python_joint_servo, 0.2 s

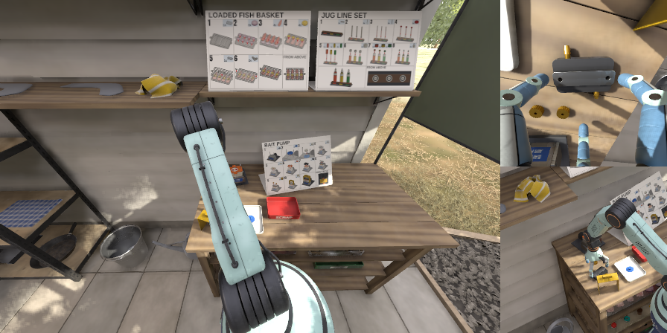R joints 70 39 105 17 34 -67, 144 -468 32, 2 0 -100, 96 -29 2, 115, tips 0 -65 146, 57 33 147, -57 33 146. Torso joints 256. Base. Head -90 38. Camera -26 123 718, 0 -79 -61, -100 0 0
arm.servo_j([1.223, 0.681, 1.834, 0.297, 0.591, -1.177])
arm.gripper.move(0.115)
arm.move_thumb(0.000, -0.065, 0.146)
arm.move_index(0.057, 0.033, 0.147)
arm.move_middle(-0.057, 0.033, 0.146)
torso.move(0.256)
base.move(0.000, 0.000, 0.000)
head.move(-1.567, 0.655)

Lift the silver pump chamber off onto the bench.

arm.servo_j([1.235, 0.632, 1.813, 0.256, 0.663, -1.145])
arm.move_middle(-0.058, 0.033, 0.146)
